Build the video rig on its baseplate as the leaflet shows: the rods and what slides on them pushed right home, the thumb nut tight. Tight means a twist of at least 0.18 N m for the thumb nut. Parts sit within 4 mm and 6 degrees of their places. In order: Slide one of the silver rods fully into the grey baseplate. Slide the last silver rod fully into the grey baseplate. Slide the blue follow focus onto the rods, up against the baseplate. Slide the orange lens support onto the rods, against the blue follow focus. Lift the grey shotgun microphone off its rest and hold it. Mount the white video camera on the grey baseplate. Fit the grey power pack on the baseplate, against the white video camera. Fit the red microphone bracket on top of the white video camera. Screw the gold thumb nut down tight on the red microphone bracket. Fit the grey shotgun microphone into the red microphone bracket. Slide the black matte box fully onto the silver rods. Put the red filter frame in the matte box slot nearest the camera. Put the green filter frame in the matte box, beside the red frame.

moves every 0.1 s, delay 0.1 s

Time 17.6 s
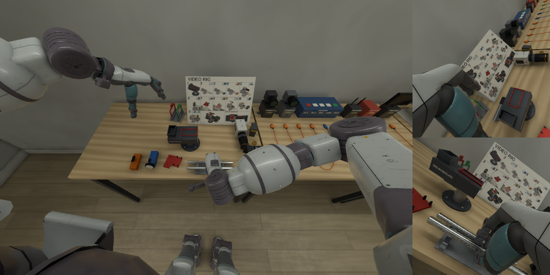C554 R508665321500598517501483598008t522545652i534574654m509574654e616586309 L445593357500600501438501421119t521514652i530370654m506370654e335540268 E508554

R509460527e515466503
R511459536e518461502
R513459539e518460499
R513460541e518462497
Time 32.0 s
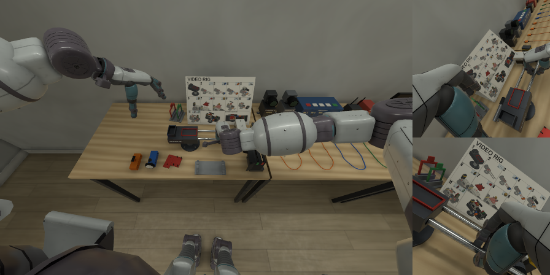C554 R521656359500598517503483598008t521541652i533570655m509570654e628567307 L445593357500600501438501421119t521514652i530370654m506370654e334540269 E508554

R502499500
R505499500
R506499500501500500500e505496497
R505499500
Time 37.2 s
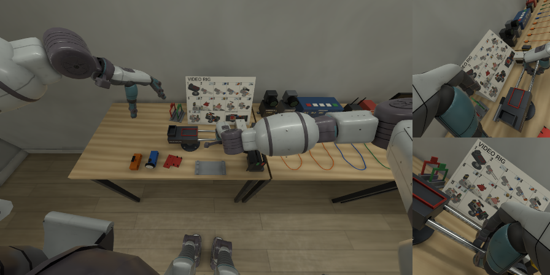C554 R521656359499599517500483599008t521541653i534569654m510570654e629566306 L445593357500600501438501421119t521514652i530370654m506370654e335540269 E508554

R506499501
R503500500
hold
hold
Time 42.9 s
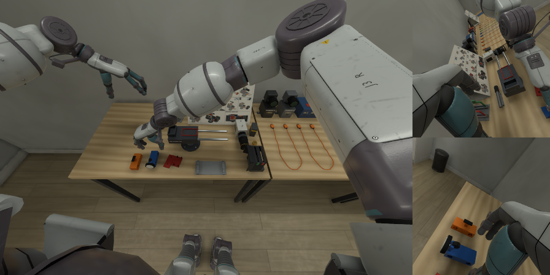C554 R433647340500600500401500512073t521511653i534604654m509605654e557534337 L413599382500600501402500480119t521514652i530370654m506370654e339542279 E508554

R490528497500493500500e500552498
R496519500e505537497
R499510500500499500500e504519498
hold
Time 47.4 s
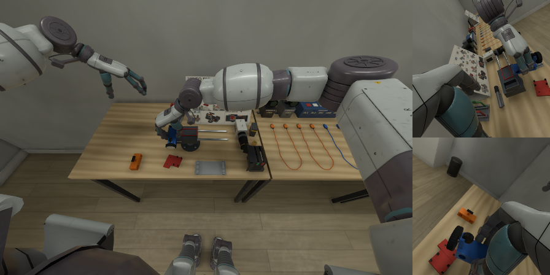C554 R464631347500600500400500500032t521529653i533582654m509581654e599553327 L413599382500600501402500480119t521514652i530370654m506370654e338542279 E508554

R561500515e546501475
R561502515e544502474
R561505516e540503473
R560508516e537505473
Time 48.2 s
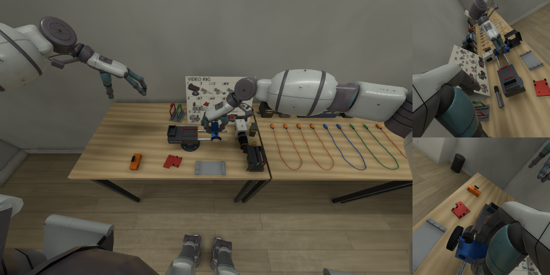C554 R515636360499600500400499499032t521529653i533582654m509581654e634556304 L413599382500600501402500480119t521514652i530370654m506370654e338542279 E508554

R549517511e517508480
R538517510e511507486
R524523506
R512526503
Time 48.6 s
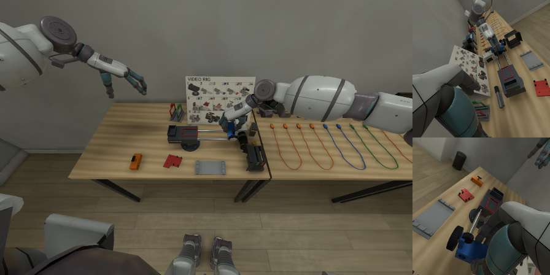C554 R536642365499600501400499499032t521529653i533582654m509581654e642560295 L413598383500600501402500480119t521514652i530370654m506370654e338542279 E508554

R505524502
R502520501
R500513500
hold
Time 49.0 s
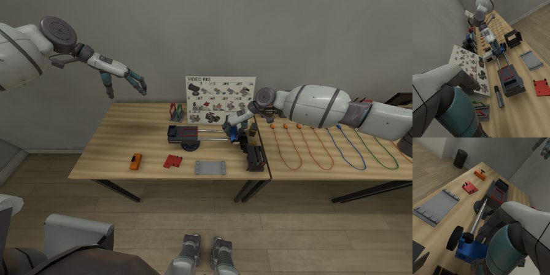C554 R540653366500600500400500499032t521529653i533582654m509581654e642565294 L413599382500600501402500480119t521514652i530370654m506370654e339542279 E508554

hold
Rt502532490i499485496
hold
R499499500497500500500
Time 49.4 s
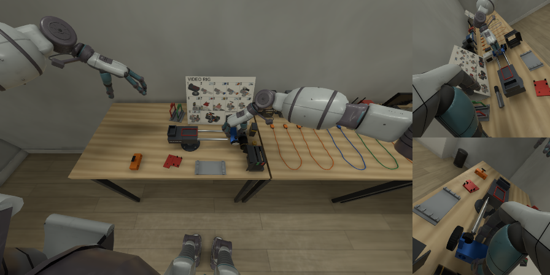C554 R540654366500600501400500499032t521529653i533582654m509581654e641566294 L413599382500600501402500480119t521514652i530370654m506370654e339542279 E508554

R498498502494500500500e493498509
R497497503491500501500
R496496504489500501500
R496496504488501501500
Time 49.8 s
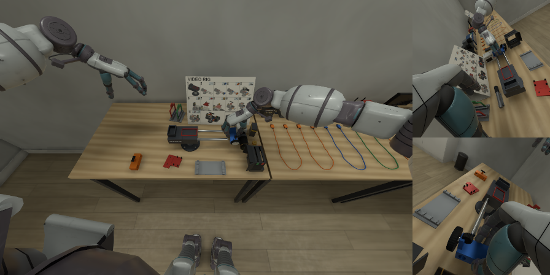C554 R539653366499600493400499499032t521529653i534581654m509581654e639566297 L413599382500600501402500480119t521514652i530370654m506370654e339542279 E508554

R496496504489501501500
R496498502492500500500
R495499501496500500500
R495501500
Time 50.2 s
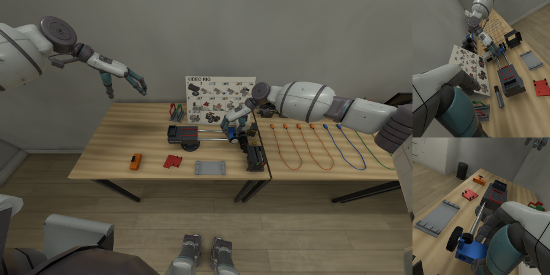C554 R537652367498597478400498500032t521529653i534581654m509581654e634568302 L413599382500600501402500480119t521514652i530370654m506370654e339542279 E508554

R497502500
R496501500
R494499500
hold
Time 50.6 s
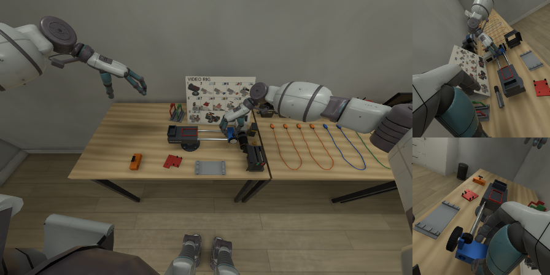C554 R536653367498597477400498500032t521529653i534581654m509581654e632568303 L413598382500600501402500480119t521514652i530370654m506370654e338542279 E508554

Rm499487496
R496498499
hold
hold
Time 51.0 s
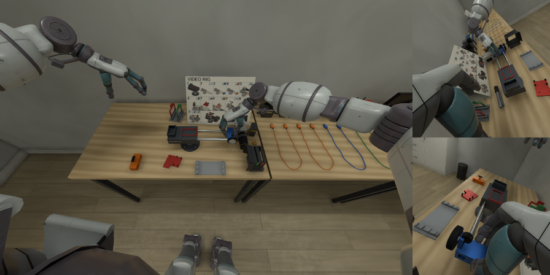C554 R535652367498597477400498501032t523528653i533581654m509579654e632568303 L413599382500600501402500480119t521514652i530370654m506370654e338542279 E508554

R499499500e499497501
R503499501e501497500
R506498501e503498498
R508499500501500500500
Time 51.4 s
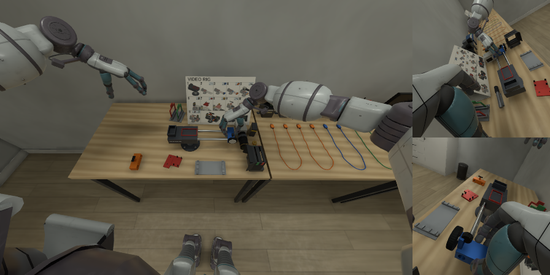C554 R536652367498597477400498501032t522529653i534581654m509580655e633567303 L413598382500600501402500480119t521514652i530370654m506370654e338542279 E508554

R507498500
R504499500t501529491i499491498m499476491
Rt500526492m499473490
hold
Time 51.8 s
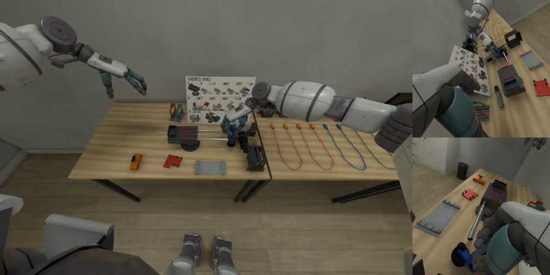C554 R538652367498597478400498501019t523538652i532566650m509587657e634567302 L413598382500600501402500480119t521514652i530370654m506370654e338542279 E508554

hold
R503496499500498501500
R507492497500495503500
R510489494501493505500
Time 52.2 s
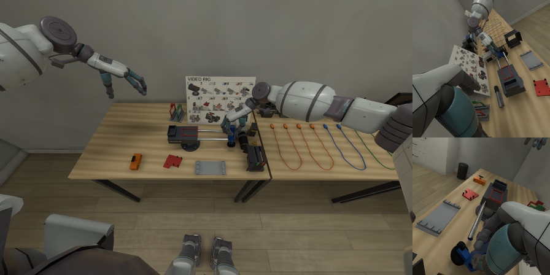C554 R539652367498597478400497499017t524538652i532563650m510587657e635567301 L413599382500600501402500480119t521514652i530370654m506370654e339542279 E508554

R511488489501491506500
R508490482501492505500
R504494475500494504500m498472488e513499486
R500497467500494504500e515499484
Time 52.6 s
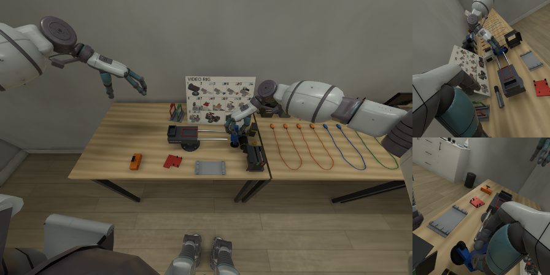C554 R543647363493598479401490488017t524537652i532563650m510587657e638568297 L413599382500600501402500480119t521514652i530370654m506370654e338542279 E508554

R499498462501494504500e516500481
R496500464500495503500t498525492e513503483
R493499472500496503500e508503489
R485501481499497502500e501504498
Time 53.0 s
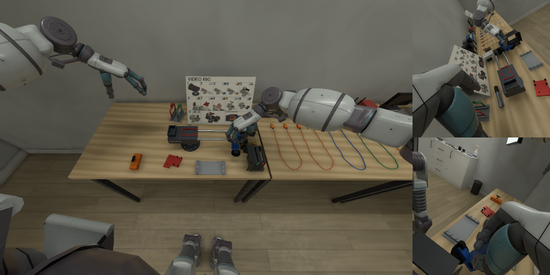C554 R542646348489597480403485480017t524537652i532563650m509587657e645568290 L413599382500600501402500480119t521514652i530370654m506370654e339542279 E508554

R477501488e495503506
R466499493e488503513
R458499495500500501500e483504518
R452500496t497525491e478506522
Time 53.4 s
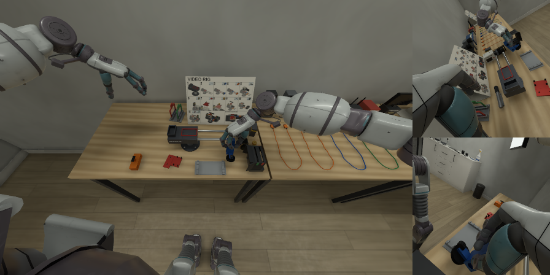C554 R533647342488597479404484478017t524537653i532563650m509586657e643570291 L413599382500600501402500480119t521514652i530370654m506370654e338542279 E508554

R452501498e476506524
R452500499e473505524
R452500500e471505524
R451500500e470506524
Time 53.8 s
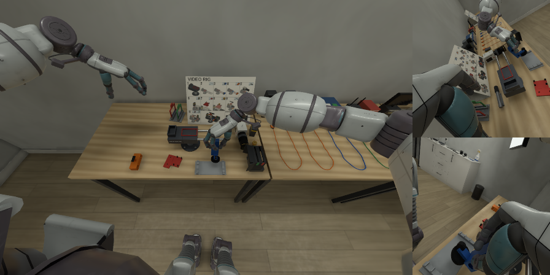C554 R512647341488597479404483477017t523537653i532563650m509587657e633572301 L413599382500600501402500480119t521514652i530370654m506370654e339542279 E508554

R451501500e468506524
R451501500e467505523
R451499501e465503521
R451501500t496524492m499472488e464505520
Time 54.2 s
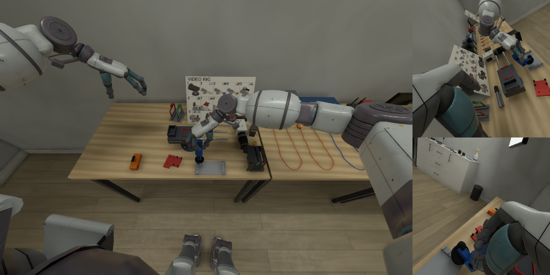C554 R491648341488597479404483477017t523537652i532563650m509587657e619574312 L413598382500600501402500480119t521514652i530370654m506370654e339542279 E508554

R452501500e463504519
R452502499e462504518
R451500500e461503517
R451500500e460503516
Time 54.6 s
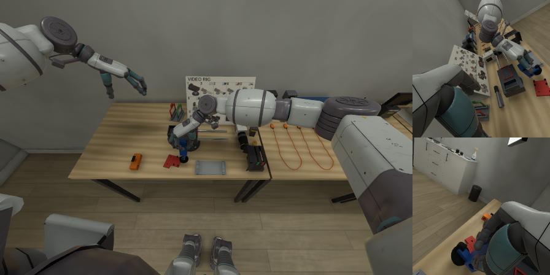C554 R470648341488597478404483477018t522536653i532563650m509587657e602576321 L413599382500600501402500480119t521514652i530370654m506370654e339542279 E508554

R452501500e459503514
R452502501e458504512
R452504502e456506509
R453509503e455509507
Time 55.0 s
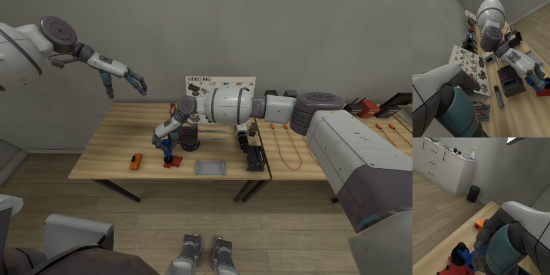C554 R449649341488597478404483477018t522536653i532563650m509586657e584577327 L413598382500600501402500480119t521514652i530370654m506370654e339542279 E508554

R454511505e455510504
R458512506500500501500e457511502
R463510506
R472508504
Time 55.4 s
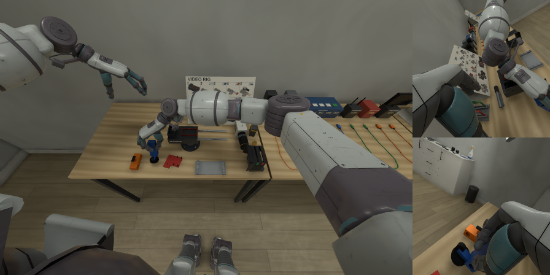C554 R430654343488597478404483477018t522536653i532563650m509586657e564581329 L413599382500600501402500480119t521514652i530370654m506370654e339542279 E508554

R481506502e481516494
R490502502e490515494
hold
hold
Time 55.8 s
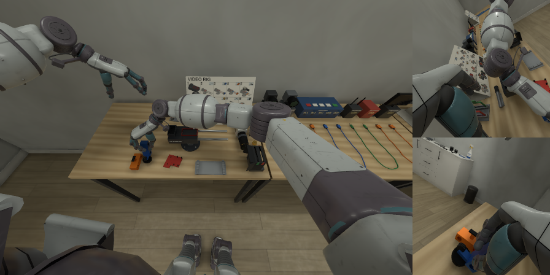C554 R420657344488597478404482477018t522536653i532563650m509587657e555587327 L413599382500600501402500480119t521514652i530370654m506370654e339542279 E508554

R501500500
Rm498471487
hold
R500501499
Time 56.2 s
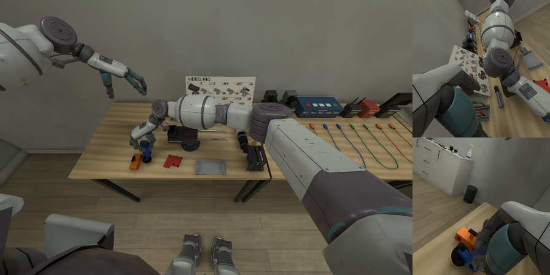C554 R420657344487597478404482477018t522536653i532563650m509586657e555588327 L413599382500600501402500480119t521514652i530370654m506370654e339542279 E508554

R500504496e500507497
R500508495e499513495
R500508498499500500500e497515494
R500507504497500500500e493514494
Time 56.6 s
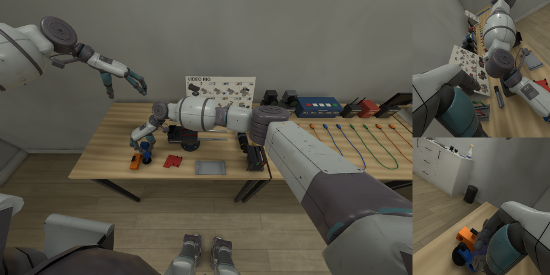C554 R420659343487597478404482477018t522536653i532563650m507586657e555590326 L413599382500600501402500480119t521514652i530370654m506370654e339542279 E508554

R500506510494500499500t497524492
R500507514493500499500
R500508515493500500500
R500509516492500500500
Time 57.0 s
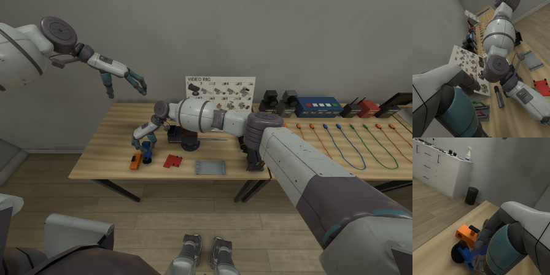C554 R420661346488595471404481479018t522536653i532563650m507586656e550595324 L413599383500600501402500480119t521514652i530370654m506370654e339542279 E508554

R500509516492500500500
R500509516492500499500e475498499
R500510515492500499500t496523492m501471487e472496499
R500511515492500499500e469499496
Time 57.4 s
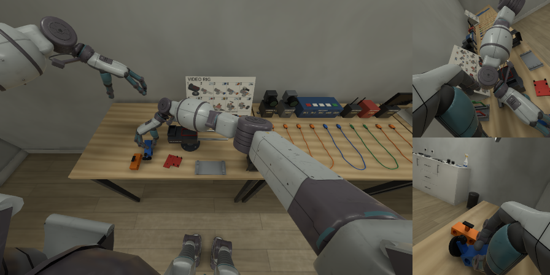C554 R420664353487590459404478481018t522536653i532563650m507586656e541597322 L413599382500600501402500480119t521514652i530370654m506370654e339542279 E508554

R500513513492500500500e465501493
R500513512492500500500t497526492m496472487
R501512511493500499500
R500511507495500499500
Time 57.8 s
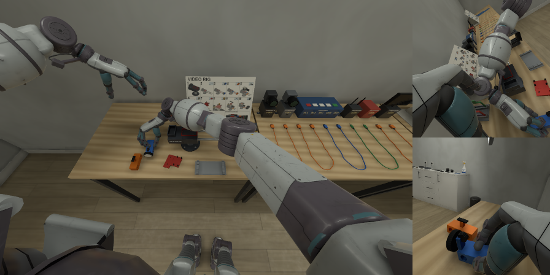C554 R420668358487584448404476484019t519534653i531562649m510585656e526596319 L413599382500600501402500480119t521514652i530370654m506370654e339542279 E508554

hold
hold
hold
R501505501501500500500
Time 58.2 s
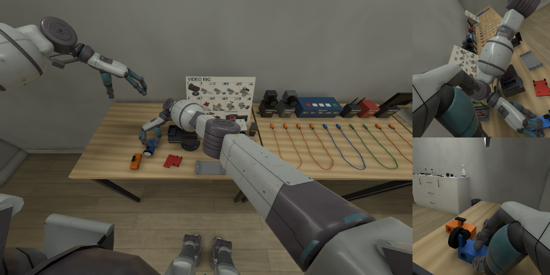C554 R420670360488581443404475485019t520534653i532563650m507585656e514595317 L413599383500600501402500480119t521514652i530370654m506370654e339542280 E508554

Rt498517495m501481492
R500503501t499504499m500495499
R500502501t500499500m499500500
R500501501i500501500m499500500
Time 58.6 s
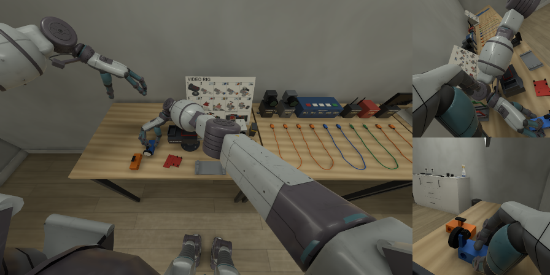C554 R420670359488581443404475485020t520534653i532563650m508585656e515595317 L413599382500600501402500480119t521514652i530370654m506370654e339542279 E508554

Rt500499500i500502500m500500499
R500500501i500502500m500500499
R500500501t499496500i500505501m500503499
Rt500493500i501517503m501506499
